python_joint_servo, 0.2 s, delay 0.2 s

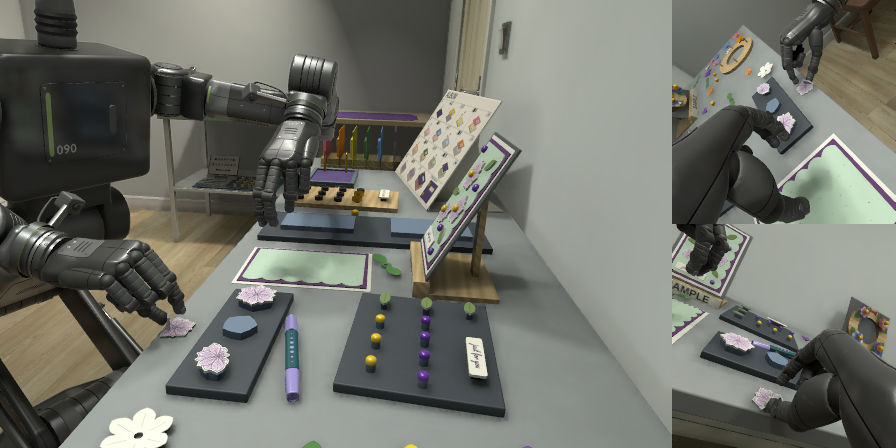R joints 25 56 -31 129 19 -38 53, 504 -167 28, 47 37 -80, 81 19 56, 7, tips 15 30 125, 15 62 126, 7 43 74, -9 41 66, -21 39 60. L joints 88 35 -66 99 92 -70 -14, 510 45 103, 1 -4 -100, -28 96 -4, 66, tips 15 -6 125, 24 -87 125, 6 -87 125, -10 -40 66, -21 -39 59. Torso joints 180. Base. Camera 956 -508 325, -50 80 -32, 84 54 3
right.servo_j([0.444, 0.972, -0.534, 2.251, 0.325, -0.660, 0.919])
right.gripper.move(0.007)
right.move_thumb(0.015, 0.030, 0.125)
right.move_index(0.015, 0.062, 0.126)
right.move_middle(0.007, 0.043, 0.074)
right.move_ring(-0.009, 0.041, 0.066)
right.move_little(-0.021, 0.039, 0.060)
left.servo_j([1.530, 0.615, -1.149, 1.720, 1.600, -1.224, -0.244])
left.gripper.move(0.066)
left.move_thumb(0.015, -0.006, 0.125)
left.move_index(0.024, -0.087, 0.125)
left.move_middle(0.006, -0.087, 0.125)
left.move_ring(-0.010, -0.040, 0.066)
left.move_little(-0.021, -0.039, 0.059)
torso.move(0.180)
base.move(0.000, 0.000, 0.000)

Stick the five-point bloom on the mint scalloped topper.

right.servo_j([0.654, 0.968, -0.641, 2.207, 0.582, -0.859, 0.848])
right.gripper.move(0.006)
right.move_thumb(0.015, 0.032, 0.125)
left.servo_j([1.530, 0.615, -1.148, 1.718, 1.601, -1.224, -0.246])
left.move_thumb(0.014, -0.007, 0.124)
